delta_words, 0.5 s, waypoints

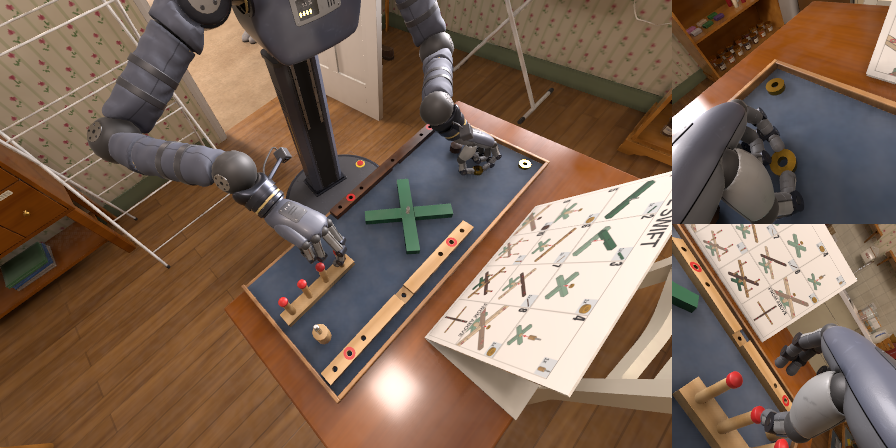R -98 519 251, 15 94 -31, 89 -27 -38, 46, tips 15 16 125, 24 77 126, 6 77 125, -10 40 66, -21 40 59. L 283 655 527, 8 94 -33, -97 0 -24, 12, tips 17 -27 106, 18 -64 108, 6 -43 72, -10 -40 64, -21 -39 58. Base. Camera 659, -12 85 52, 99 14 0

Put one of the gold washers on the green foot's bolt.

R right 0 close 1t500500500i500500500m500500500r500500500l500500500 L up 2 tipaway 0 close 12t500496499i501503498m500500495r500500495l500500497
